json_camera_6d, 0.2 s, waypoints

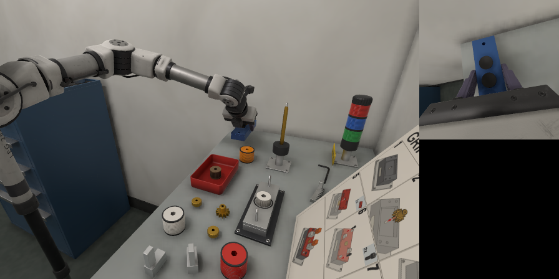R 135 -51 867, 30 40 86, 90 18 -40, 52. Base. Camera 409, -2 -90 -44
{"arm": {"position": [0.135, -0.051, 0.867], "rotation": [0.314, -0.897, 0.310, 0.901, 0.179, -0.396], "gripper": 0.052}, "base": [0.000, 0.000, 0.000]}

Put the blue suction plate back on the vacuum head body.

{"arm": {"position": [0.126, -0.053, 0.822], "rotation": [0.313, -0.899, 0.306, 0.901, 0.179, -0.395], "gripper": 0.042}, "base": [0.000, 0.000, 0.000]}
